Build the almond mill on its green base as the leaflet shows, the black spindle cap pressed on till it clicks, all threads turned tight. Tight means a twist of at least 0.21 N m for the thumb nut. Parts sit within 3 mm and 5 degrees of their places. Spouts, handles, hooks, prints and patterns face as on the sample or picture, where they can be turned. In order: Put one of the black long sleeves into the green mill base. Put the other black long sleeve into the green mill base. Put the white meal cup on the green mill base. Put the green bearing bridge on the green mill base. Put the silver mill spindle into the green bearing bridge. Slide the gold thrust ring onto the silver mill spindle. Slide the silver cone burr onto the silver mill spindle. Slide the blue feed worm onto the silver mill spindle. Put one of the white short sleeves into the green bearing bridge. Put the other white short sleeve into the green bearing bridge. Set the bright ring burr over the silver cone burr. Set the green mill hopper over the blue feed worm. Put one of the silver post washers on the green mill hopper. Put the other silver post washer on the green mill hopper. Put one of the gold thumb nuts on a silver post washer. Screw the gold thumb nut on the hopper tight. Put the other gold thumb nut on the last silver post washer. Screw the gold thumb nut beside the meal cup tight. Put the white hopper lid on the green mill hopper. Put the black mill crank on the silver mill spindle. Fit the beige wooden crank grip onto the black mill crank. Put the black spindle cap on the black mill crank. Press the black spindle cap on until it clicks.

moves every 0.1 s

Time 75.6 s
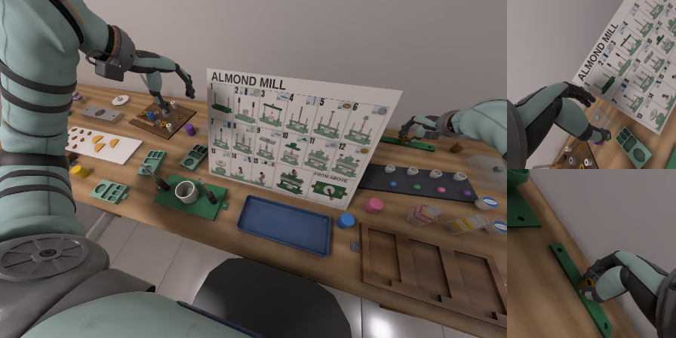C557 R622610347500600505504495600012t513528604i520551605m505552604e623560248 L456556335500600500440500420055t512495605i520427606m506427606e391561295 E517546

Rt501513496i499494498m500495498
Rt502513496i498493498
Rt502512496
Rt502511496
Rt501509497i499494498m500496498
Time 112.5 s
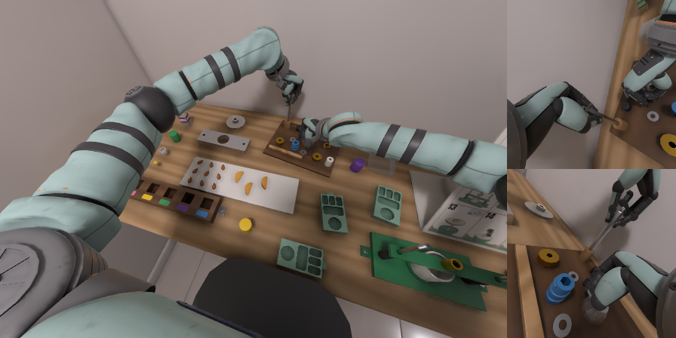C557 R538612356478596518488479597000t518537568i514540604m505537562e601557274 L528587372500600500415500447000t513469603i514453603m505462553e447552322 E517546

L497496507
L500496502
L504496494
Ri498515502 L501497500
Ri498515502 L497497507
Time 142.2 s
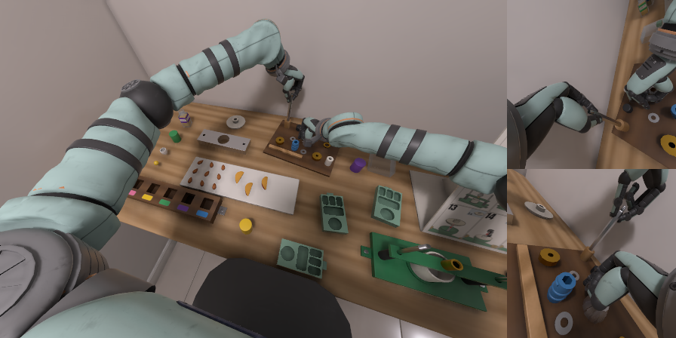C557 R538612356478596518488479597000t518537568i514542605m505537562e601558274 L528584373500600500415500447000t513469603i514452604m505462553e447549322 E517546

Ri498513502 L500497501
Ri498513502 L504497494
Ri498513502 L500497500
Ri498513502 L496496507
Ri498513502 L500496501
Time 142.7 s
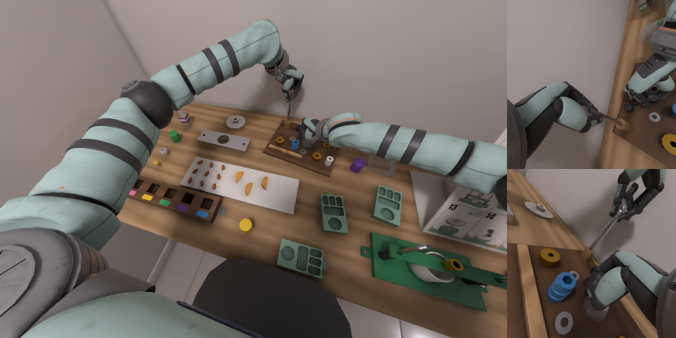C557 R538612356477596518488479597000t518537568i514543605m505537562e601558274 L528584373500600500415500447000t514469603i514452604m505462553e447549322 E517546

Ri498513502 L504497494
Ri498513502 L500497500
Ri498513502 L496497507
Ri498513502 L500497501
Ri498513502 L504497494
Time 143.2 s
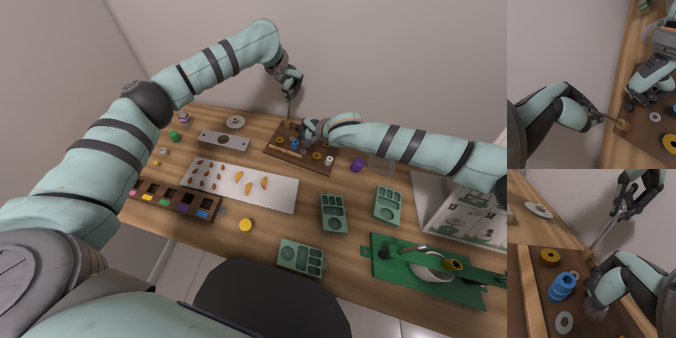C557 R538612356477596518488479597000t518537568i514543605m505537562e601558274 L528584373500600500415500447000t514469603i514452604m505462553e447549322 E517546

Ri498513502 L500497500
Ri498513502 L497496508
Ri498513502 L501496501
Ri498513502 L504497494
Ri498513502 L500497500
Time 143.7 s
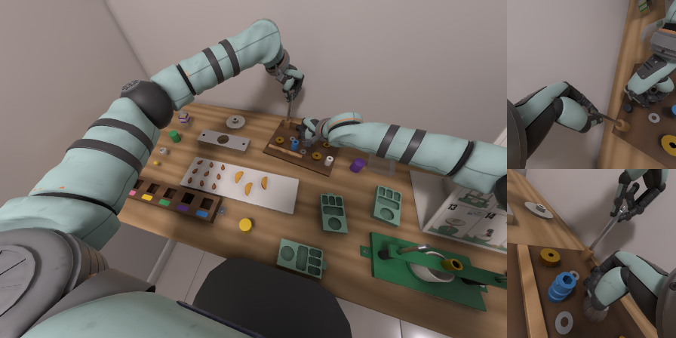C557 R538612356477596518488479597000t518537568i514543605m505537562e601558274 L528584372500600500415500447000t513469603i514452604m505462553e447549322 E517546

Ri498513502 L496496507
Ri498513502 L500497501
Ri498513502 L504497494e500495500
Ri498512501 L500497500
Ri498513502 L497497507
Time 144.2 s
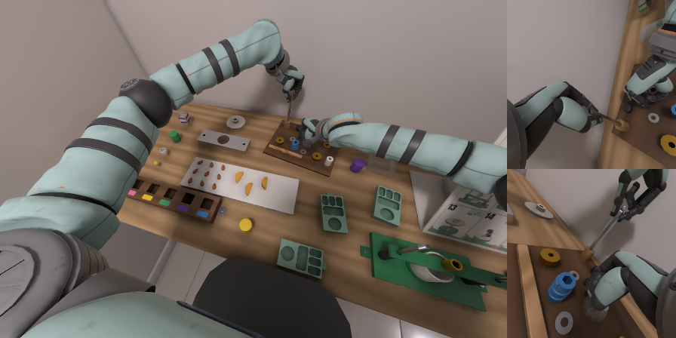C557 R538612356478596518488479597000t518537568i514543605m505537562e601558274 L528584373500600500415500447000t513469603i514452604m505462553e447548322 E517546

Ri498513502 L500497501
Ri498512502 L504497494
Ri498512501 L500497500
Ri498513502 L496496507
Ri498513502 L500496501
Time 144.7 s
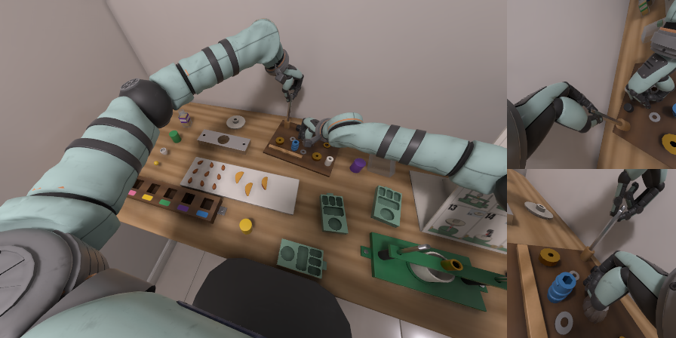C557 R538612356477596518488479597000t518537568i514543605m505537562e601558274 L528584373500600500415500447000t514469603i514452604m505462553e447549322 E517546

Ri498513502 L504497494
Ri498512502 L500497500
Ri498513502 L497496507
Ri498513502 L501496501
Ri498512502 L504497494
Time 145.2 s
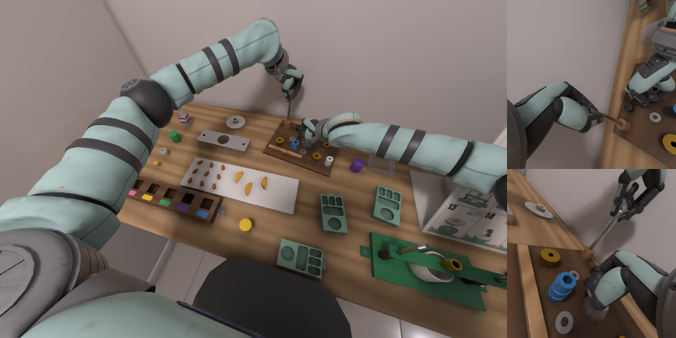C556 R538612356477596518488479597000t518537568i514543605m505537562e601558274 L528584373500600500415500447000t514469603i514452604m505462553e447549322 E517546

L500497500
Ri498513502 L496496507
Ri498513502 L500496501
Ri498513502 L504496494
Ri498512501 L500496500
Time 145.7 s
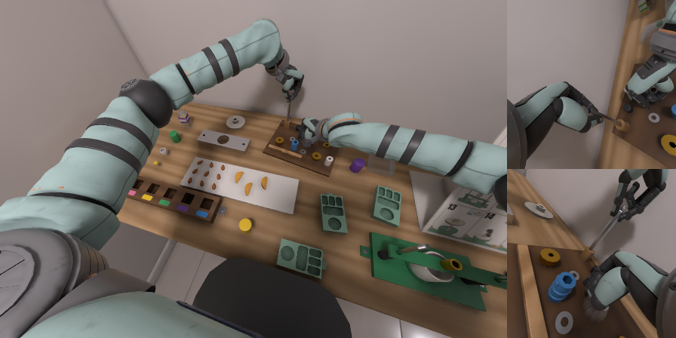C557 R538612356477596518488479597000t518537568i514543605m505537562e601558274 L528584372500600500415500447000t513469603i514452604m505462553e447549322 E517546

Ri498513502 L497496507
Ri498513502 L501497501
Ri498512502 L504497494t501475487
Ri498512501 L500496500
L496496507
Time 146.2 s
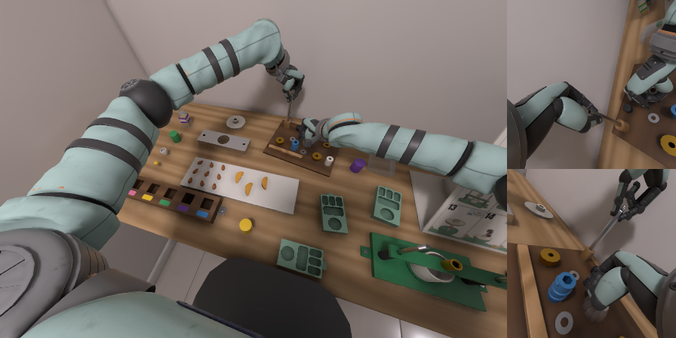C557 R538612356478596518488479597000t518537568i514543605m505537562e601558274 L528584373500600500415500447000t513469603i514452604m505462553e447549322 E517546

Ri498513502 L500497501
Ri498512502 L504497494
L500497500
Ri498512502 L496496507
L500497501
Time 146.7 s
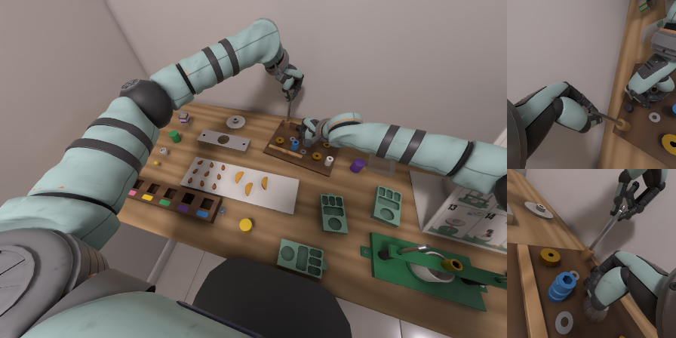C557 R538612356477596518488479597000t518537568i514543605m505537562e601558274 L528583373500600500415500447000t513469603i514452604m505462553e447549322 E517546

L504497494
Ri498512501 L500497500
Ri498512502 L496496508
Ri498512502 L500497501
L504497494
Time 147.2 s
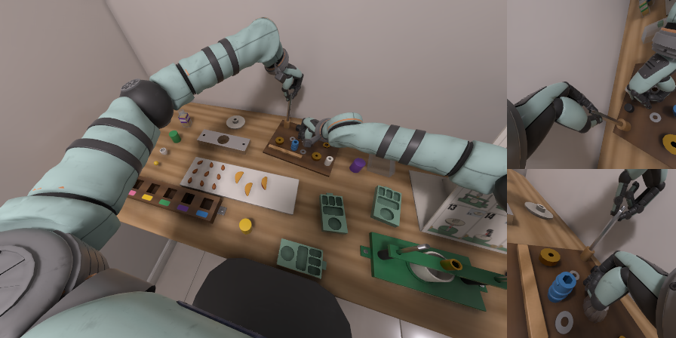C556 R538612356477596518488479597000t518537568i514543605m505537562e601558274 L528583373500600500415500447000t513469603i514452604m505462553e447549322 E517546

Ri498512501 L500497500
Ri498512502 L496496507
Ri498512502 L500496501
Ri498512501 L504497494
Ri498512501 L500497500
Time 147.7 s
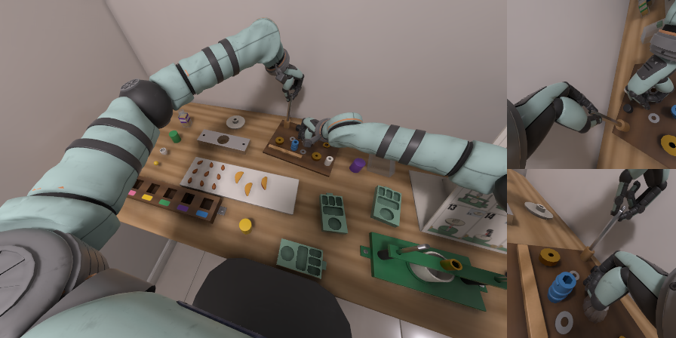C557 R538612356477596518488479597000t518537568i514543605m505537562e601558274 L528583372500600500415500447000t512469603i514452604m505462553e447549322 E517546

Ri498512502 L496496508
Ri498512502 L500497501t504475487
Ri498512501 L504497494
Ri498512501 L500497500
Ri498512501 L496496508
